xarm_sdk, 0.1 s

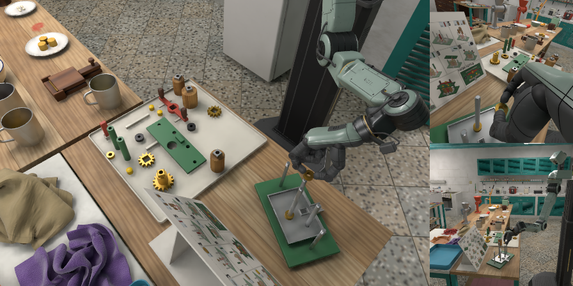R 546 377 171, 40 13 -91, 33 -94 1, 9, tips 23 36 129, 24 74 131, 8 54 75, -13 52 68. Base. Camera 991 523 823, -41 -46 -79, -75 66 0
arm.set_servo_cartesian([545.9, 377.3, 170.6, 179.2, -24.9, 19.4])
arm.set_gripper_position(65)
arm.move_thumb(22.8, 35.9, 128.8)
arm.move_index(23.7, 73.5, 131.0)
arm.move_middle(8.3, 54.2, 75.5)
arm.move_ring(-13.3, 52.1, 67.6)
base.move(0.0, 0.0, 0.0)

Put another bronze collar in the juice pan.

arm.set_servo_cartesian([546.7, 375.8, 157.5, 179.9, -25.1, 19.6])
arm.set_gripper_position(0)
arm.move_thumb(23.3, 42.9, 125.0)
arm.move_index(24.8, 65.8, 127.3)
arm.move_ring(-13.3, 52.2, 67.7)
